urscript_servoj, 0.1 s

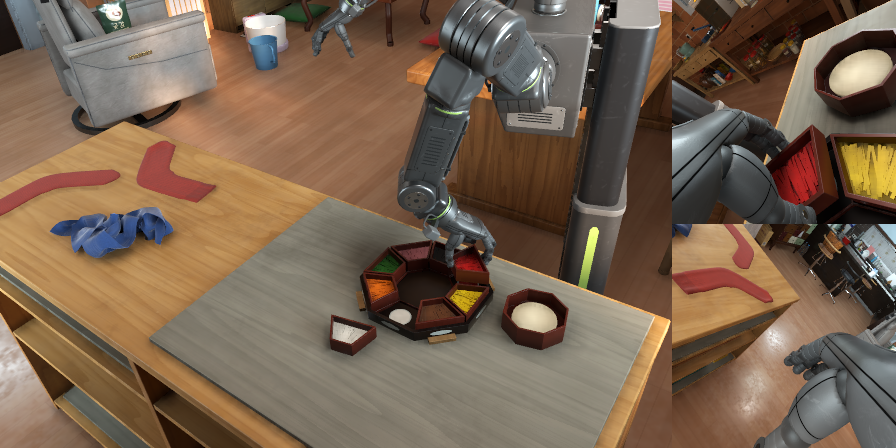R joints 123 26 -112 99 -98 67 -105, 565 -59 1135, 0 0 -100, 100 0 0, 81, tips 13 -10 103, 18 89 104, 3 90 105, -11 90 102, -24 88 86. L joints -7 132 -55 133 -51 50 17, 120 416 930, 1 0 -100, 88 47 0, 52, tips 12 -7 104, 20 -72 105, 6 -71 105, -8 -35 47, -18 -35 43. Torso joints 741. Base. Camera -20 1296 1681, 34 -73 -59, -93 -36 -9
servoj([2.1460, 0.4594, -1.9598, 1.7225, -1.7061, 1.1675, -1.8387]) # right
rq_move(0) # right
set_thumb([0.013, -0.010, 0.103]) # right
set_index([0.018, 0.089, 0.104]) # right
set_middle([0.003, 0.090, 0.105]) # right
set_ring([-0.011, 0.090, 0.102]) # right
set_little([-0.024, 0.088, 0.086]) # right
servoj([-0.1298, 2.3009, -0.9649, 2.3223, -0.8940, 0.8797, 0.3030]) # left
rq_move(91) # left
set_thumb([0.012, -0.007, 0.104]) # left
set_index([0.020, -0.072, 0.105]) # left
set_middle([0.006, -0.071, 0.105]) # left
set_ring([-0.008, -0.035, 0.047]) # left
set_little([-0.018, -0.035, 0.043]) # left
set_torso([0.741])
set_base([0.000, 0.000, 0.0000])

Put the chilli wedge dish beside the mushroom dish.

servoj([-0.1713, 2.2565, -0.9491, 2.3073, -0.9288, 0.8486, 0.3344]) # left
rq_move(138) # left
set_thumb([0.013, -0.024, 0.103]) # left
set_index([0.019, -0.064, 0.105]) # left
set_middle([0.005, -0.063, 0.104]) # left
